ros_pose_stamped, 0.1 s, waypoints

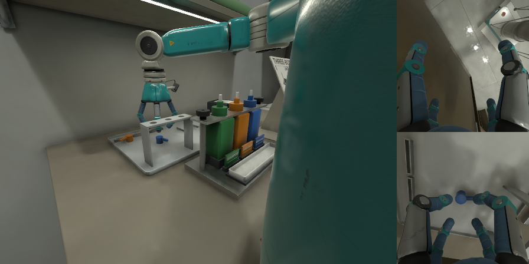R 468 -424 65, 2 -1 -100, -69 72 -2, 47, tips 0 -30 122, 30 0 123, 0 30 123, -30 0 123. L 359 397 278, 0 0 -100, 0 -100 0, 126, tips 0 73 123, 73 0 123, 0 -73 123, -73 0 123. Base. Head -60 20. Camera 124 -80 219, 47 -81 -35, -86 -51 0
right_pose: {position: {x: 0.4680, y: -0.4241, z: 0.0654}, orientation: {x: -0.371, y: 0.929, z: -0.008, w: 0.008}}
right_gripper: {position: 0.0465}
right_thumb: {thumb_x: 0.0000, thumb_y: -0.0300, thumb_z: 0.1224}
right_index: {index_x: 0.0300, index_y: 0.0000, index_z: 0.1230}
right_middle: {middle_x: 0.0000, middle_y: 0.0299, middle_z: 0.1226}
right_ring: {ring_x: -0.0298, ring_y: 0.0000, ring_z: 0.1228}
left_pose: {position: {x: 0.3589, y: 0.3972, z: 0.2779}, orientation: {x: 1.000, y: -0.001, z: -0.001, w: 0.000}}
left_gripper: {position: 0.1261}
left_thumb: {thumb_x: 0.0000, thumb_y: 0.0727, thumb_z: 0.1231}
left_index: {index_x: 0.0728, index_y: 0.0000, index_z: 0.1231}
left_middle: {middle_x: 0.0000, middle_y: -0.0728, middle_z: 0.1231}
left_ring: {ring_x: -0.0728, ring_y: 0.0000, ring_z: 0.1231}
base: {forward: 0.0000, left: 0.0000, turn_left: 0.000}
head: {pan: -1.039, tilt: 0.357}

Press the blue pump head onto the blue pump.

right_pose: {position: {x: 0.4679, y: -0.4232, z: 0.0607}, orientation: {x: -0.375, y: 0.927, z: -0.005, w: -0.002}}
right_gripper: {position: 0.0460}
right_thumb: {thumb_x: 0.0000, thumb_y: -0.0295, thumb_z: 0.1223}
right_index: {index_x: 0.0293, index_y: 0.0000, index_z: 0.1229}
right_middle: {middle_x: 0.0000, middle_y: 0.0300, middle_z: 0.1226}
right_ring: {ring_x: -0.0304, ring_y: 0.0000, ring_z: 0.1227}
left_pose: {position: {x: 0.3591, y: 0.3972, z: 0.2773}, orientation: {x: 1.000, y: 0.000, z: 0.000, w: 0.000}}
base: {forward: -0.0009, left: 0.0000, turn_left: 0.000}
head: {pan: -1.034, tilt: 0.358}
